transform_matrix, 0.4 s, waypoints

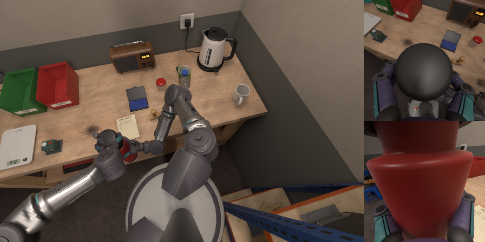R 330 -58 1006, 86 52 -3, 52 -86 1, 61, tips 0 -38 95, 8 35 97, -8 35 97. L 318 -65 1115, 67 -31 -67, -42 -91 -1, 65, tips 0 38 96, 8 -38 97, -8 -39 97. Camera 11 -52 1643, 21 -36 -91, -86 -50 0
right matrix: 0.022 0.517 0.856 0.330 0.020 -0.856 0.517 -0.058 1.000 0.006 -0.029 1.006; gripper: 0.061; thumb: 0.000 -0.038 0.095; index: 0.008 0.035 0.097; middle: -0.008 0.035 0.097
left matrix: 0.606 -0.425 0.673 0.318 -0.293 -0.905 -0.307 -0.065 0.740 -0.011 -0.673 1.115; gripper: 0.065; thumb: 0.000 0.038 0.096; index: 0.008 -0.038 0.097; middle: -0.008 -0.039 0.097

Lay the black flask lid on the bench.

right matrix: 0.026 0.531 0.847 0.330 0.022 -0.847 0.531 -0.058 0.999 0.005 -0.034 1.007; gripper: 0.046; thumb: 0.000 0.006 0.084; index: 0.008 0.003 0.091; middle: -0.008 0.004 0.092
left matrix: 0.602 -0.434 0.670 0.317 -0.300 -0.901 -0.314 -0.065 0.740 -0.012 -0.672 1.141; gripper: 0.050; thumb: 0.000 -0.006 0.082; index: 0.008 0.000 0.089; middle: -0.008 -0.001 0.091
